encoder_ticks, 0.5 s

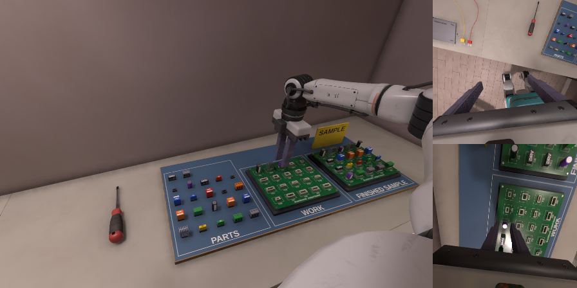R joints 106 83 -115 75 -86 81 -74, 400 -608 67, 1 0 -100, -91 41 0, 30. L joints 150 30 -110 97 141 -98 61, 349 130 397, 0 0 -100, 0 -100 0, 128. Torso joints 355. Base. Head -42 34. Camera 135 -60 522, 61 -56 -57, -68 -74 0
3254,2989,740,2904,1074,2975,1207,30,3753,2392,795,3149,3653,928,2740,128,355,0,0,2048,1565,2440

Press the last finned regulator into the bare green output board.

3273,2998,779,3044,1049,3025,1342,30,3753,2393,794,3149,3653,929,2740,128,355,0,0,2048,1566,2440
